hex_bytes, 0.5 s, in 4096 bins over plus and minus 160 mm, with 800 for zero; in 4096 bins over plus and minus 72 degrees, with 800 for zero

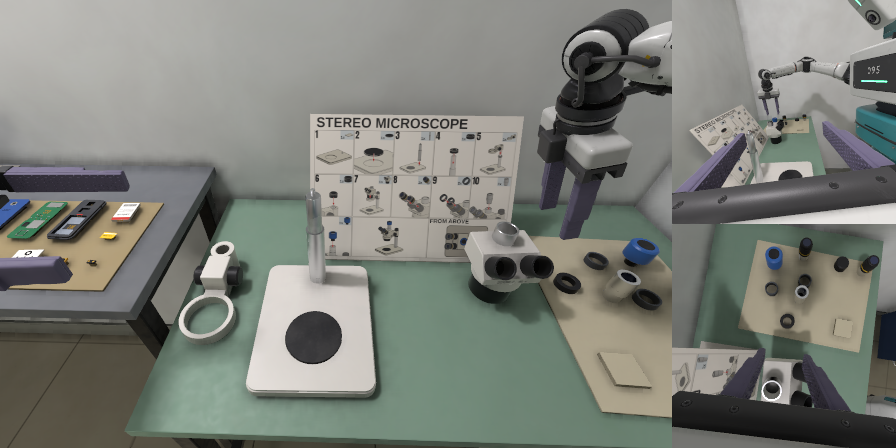R 366 341 407, 25 97 1, -2 2 -100, 62. L -252 212 249, 99 7 11, 11 -1 -99, 128. Base. Camera 1246, 0 66 75, 100 0 0

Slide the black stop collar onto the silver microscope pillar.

A6A7FAD3682986F755832800800800800800800000800800800
